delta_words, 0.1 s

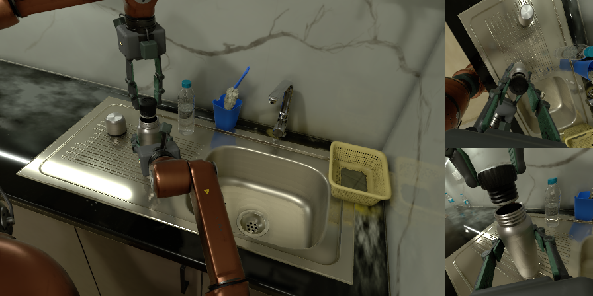R -167 585 723, -33 31 89, 94 0 34, 65. L -164 449 716, -1 100 1, 85 1 53, 46. Camera 711, 4 64 76, 100 -7 0

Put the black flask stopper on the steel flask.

R right 0 tipaway 0 close 20 L right 0 tipaway 0 close 17
